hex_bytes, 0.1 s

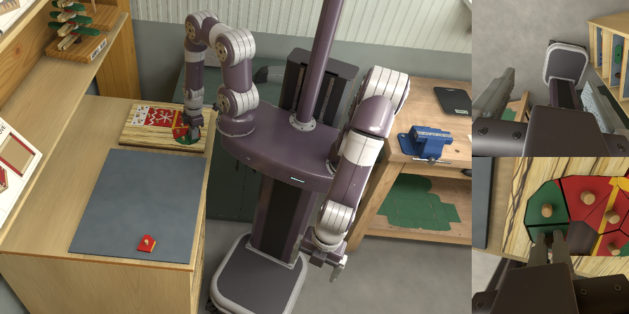R -89 1088 1163, 0 100 0, -44 0 90, 11. L 264 892 490, 0 100 0, -89 0 45, 94. Base. Camera 1127, 5 72 69, 100 -7 0

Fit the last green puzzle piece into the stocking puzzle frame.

8017FA80E800800800FFF800800800800800800000800800800
